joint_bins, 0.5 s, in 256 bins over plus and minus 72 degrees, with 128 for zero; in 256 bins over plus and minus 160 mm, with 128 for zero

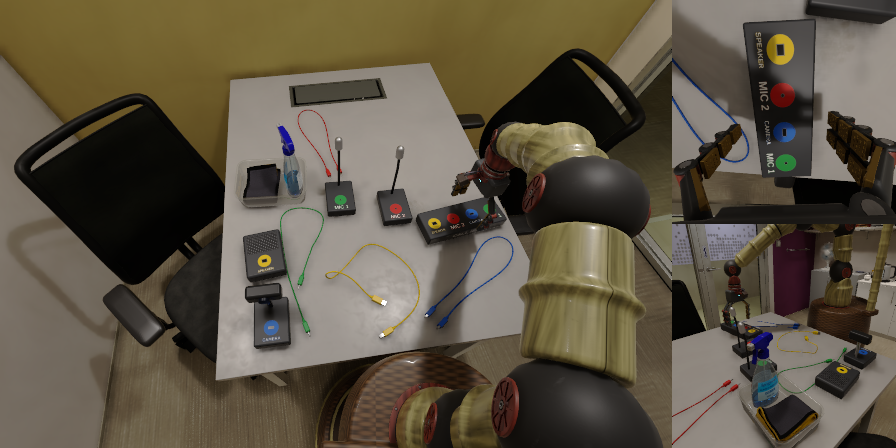R joints 17 4 68 56 -1 52 54, 603 -174 68, 0 -1 -100, 95 33 0, 122. Torso joints 132. Base. Head 3 58. Camera 46 193 859, 52 3 -85, 5 -100 0

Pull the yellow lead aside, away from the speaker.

127 126 128 129 128 129 129 235 128 128 128 128 128 128
